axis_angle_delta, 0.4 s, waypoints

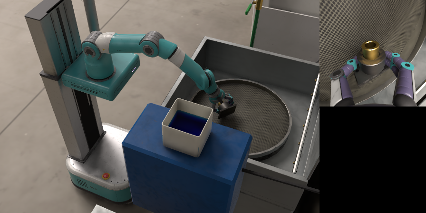R 663 88 851, 37 30 -88, 58 67 47, 51, tips 0 -35 122, 10 30 123, -10 30 123. Camera 930 -1085 2112, -31 61 -73, 90 42 -4

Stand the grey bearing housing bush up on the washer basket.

position: -0.3 -0.1 0.1; rotation: -0.04 -0.03 1.00 1.8; gripper: 3.6; thumb: 0.0 3.0 -0.8; index: 0.0 -2.2 -0.5; middle: 0.0 -2.2 -0.6
